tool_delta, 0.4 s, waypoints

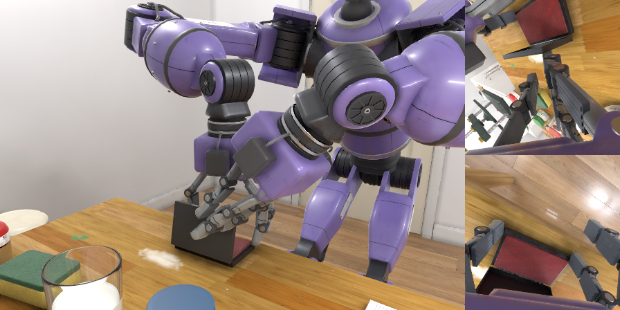R -5 298 612, 1 100 -1, 96 -1 -29, 108. L -23 219 488, -60 73 32, 51 66 -55, 15. Camera 312, 0 26 96, 100 -1 0

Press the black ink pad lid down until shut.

R500499503502501500498 L525504512515505493500
